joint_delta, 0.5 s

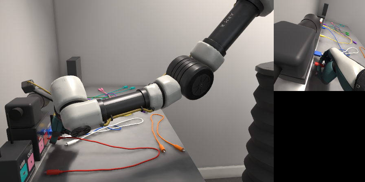R joints 30 17 53 -28 -86 130, 488 -525 816, 30 -24 -92, -63 -78 0, 0, tips 18 35 106, 19 56 108, 7 45 62, -11 43 55, -22 42 50. Torso joints 384. Base. Camera 652 95 1132, -58 -77 -26, -80 60 0

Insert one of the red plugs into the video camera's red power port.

R523501461496518503499t502519488i504482487m500500500r500500500l500500501 B500500500
